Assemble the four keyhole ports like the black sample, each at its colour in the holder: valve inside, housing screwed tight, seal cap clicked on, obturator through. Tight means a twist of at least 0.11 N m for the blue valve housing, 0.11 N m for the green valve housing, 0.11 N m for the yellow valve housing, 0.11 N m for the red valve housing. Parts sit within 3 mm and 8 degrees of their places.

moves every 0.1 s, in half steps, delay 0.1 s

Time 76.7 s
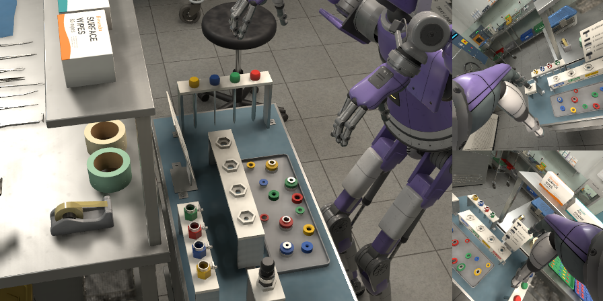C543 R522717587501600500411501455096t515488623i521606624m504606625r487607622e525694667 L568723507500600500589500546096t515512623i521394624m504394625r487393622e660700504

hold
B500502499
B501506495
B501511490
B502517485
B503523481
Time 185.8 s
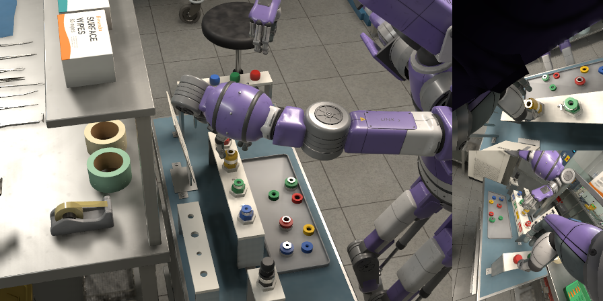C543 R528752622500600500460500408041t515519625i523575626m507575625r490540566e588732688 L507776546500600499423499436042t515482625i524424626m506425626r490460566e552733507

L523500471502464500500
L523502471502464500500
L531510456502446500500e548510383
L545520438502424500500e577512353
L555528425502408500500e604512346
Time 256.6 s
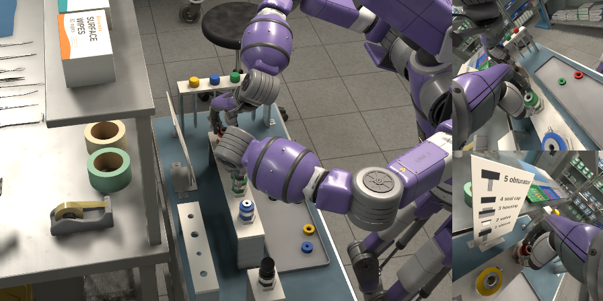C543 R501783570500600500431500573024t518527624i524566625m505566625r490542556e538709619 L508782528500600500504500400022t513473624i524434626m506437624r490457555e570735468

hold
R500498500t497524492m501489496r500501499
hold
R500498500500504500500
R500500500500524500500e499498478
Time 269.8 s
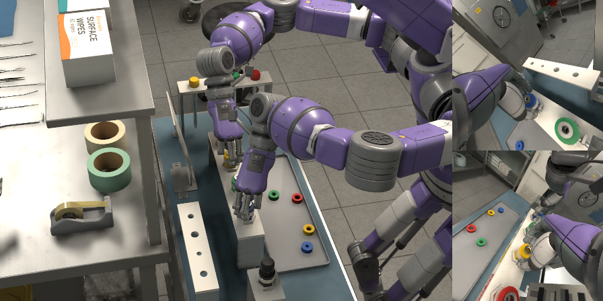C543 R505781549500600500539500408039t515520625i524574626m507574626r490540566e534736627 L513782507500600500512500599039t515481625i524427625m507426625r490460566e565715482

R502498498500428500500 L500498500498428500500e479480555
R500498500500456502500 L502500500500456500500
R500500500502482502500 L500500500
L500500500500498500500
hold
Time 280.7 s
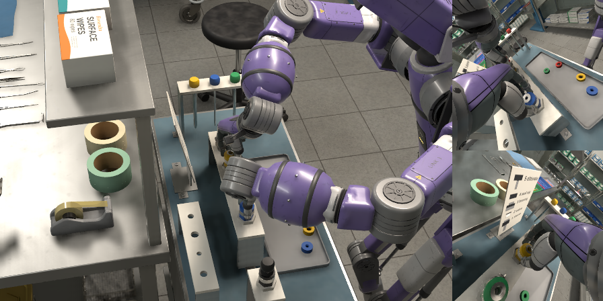C543 R505783549500600500452500587024t512527624i524566625m506566625r489543556e538716596 L513783507500600501499501400025t518475624i524434625m505436624r490457556e578734460

hold
L502500502498506500500
Rt511526491i498488496 L500500502498524500500
R500500500 L498498500500540500500
L500500502500530500500
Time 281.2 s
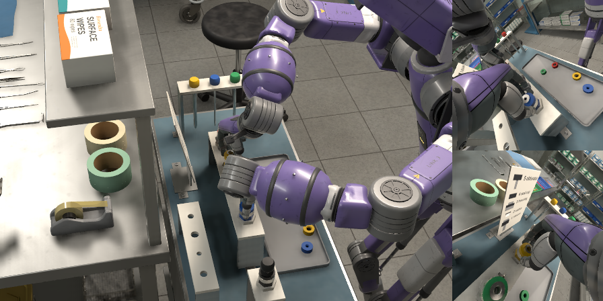C543 R505783549500600500452500588024t513527624i524566625m506566625r489543556e538716596 L513783507500600500484500401024t513474624i524435625m505435624r490457556e575734463

L500500502500514500500
R500498500t512526491
hold
L500500502500506500500
L500500502498522500500
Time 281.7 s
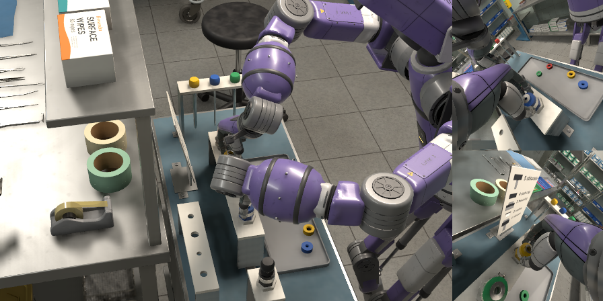C543 R505783549500600500452500588025t513527624i524566625m506566625r489543556e538716596 L513783507500600500478501402024t513474624i524435625m505436624r490457556e573735465

L500500502498538500500
L502500502500532500500
hold
Lt500477493i498513496
Lt505478494i498514496
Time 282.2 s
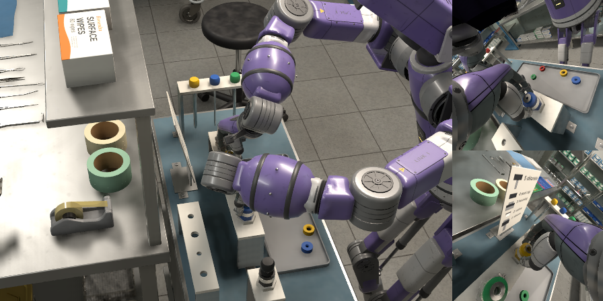C543 R505783549501600500452500588025t513527624i524566625m506566625r489543556e538716596 L513783508500600501461501408022t507473623i524435625m505437624r490457556e570735469

Rt510520494i498491497m500489496 Lt504483496i498510497m501505498
Rt503507499i499497499m500496499 Lt501494499i499504499m500502499
Rt500499500i500501500m500501500 Lt499500500i500499500m500499500
Rt500499500i500501500 L504500498t499501499i500498500m500498500
Rt501499500i500502500m500502500 Lt499501499i500498500m500497500
Rt501498500i500502500m500502500 Lt500501499i500497500m500497500
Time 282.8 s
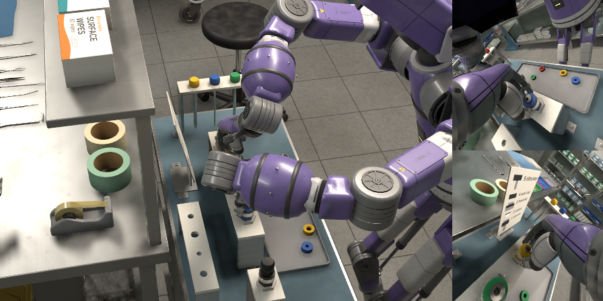C543 R505783549500600500452500588029t512524624i524568625m506568626r489543556e538716596 L513782508500600500460500408026t507476623i524433625m506435624r490457556e570735469

Rt501495500i500506500m500506500r500499502 Lt501505500i500494500m500493500r500501502
Rt502494500r500499505 Lt505505501i500494500m500492501r500501505
Rt502496500 Lt506504502r501503507
Rt501499500r500499505 Lt506501502m501497501r500502507
R500498500t501500500r500499505 L500500500500504500500r500501505
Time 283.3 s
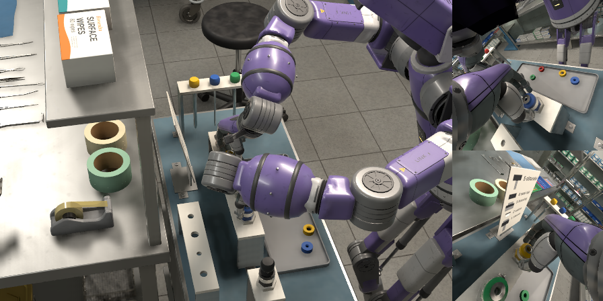C543 R505783549500600500452500588040t514519624i524574625m506574626r489542560e538716596 L513783508500600500460500408039t512481624i524426625m506426625r490459561e570735469

R500480502 L500500500500516500500r500500503
R503458506500494500500r501499504 L500500500500526500500r500500502
R510444529500474500500 L500500502500520500500t501500500
R517442554500452500500 L500500502
R524452578500434500500e512448630
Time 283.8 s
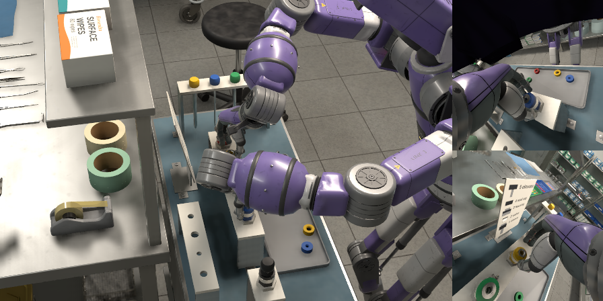C543 R506774553500600500442500581040t515519624i524574625m506574626r490541566e539709607 L513783507500600500448501415039t515480625i524426625m507426625r490460566e567735472

R530464593500422500500e523460654
R532472599502416498500e538480673 Le498492502
R532472597502414498500e552502677
R532472597500414498500e572522678
R532474597500416498500
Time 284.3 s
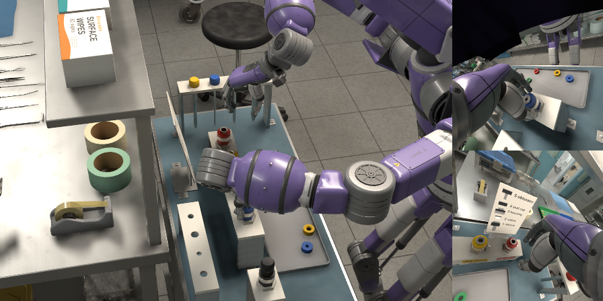C543 R514764577500600500402500520040t515519624i524574625m506574626r491541566e550705651 L513783508500600500448500415039t515480625i524426625m507426625r490460566e567735472

R532472597500416500500
R530472599502414500500
R530474599502416498500
R528474595502418498500
R528474595502416498500
